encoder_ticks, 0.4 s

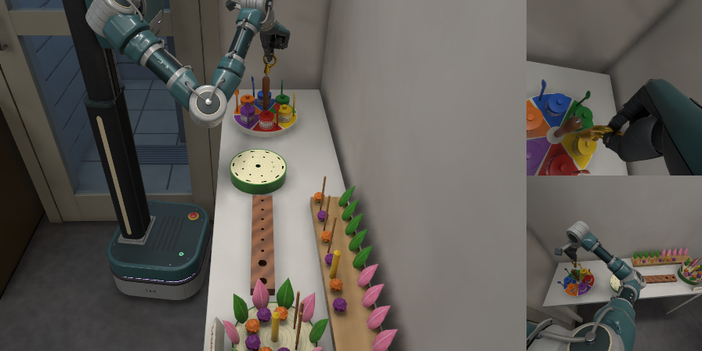R joints 52 21 -43 116 60 -93 5, 459 55 258, 1 -1 -100, 44 90 -1, 0, tips 14 39 124, 17 49 125, 6 45 63, -10 43 56, -22 42 51. Torso joints 747. Base. Camera 560 -1229 841, -7 76 -64, 99 10 2
2637,2287,1557,3370,2728,988,2100,0,14,39,124,17,49,125,6,45,63,-10,43,56,-22,42,51,747,0,0,2048

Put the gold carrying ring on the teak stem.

2646,2232,1523,3332,2714,1008,2094,0,16,52,120,19,38,120,6,44,63,-11,43,55,-21,41,52,747,0,0,2048
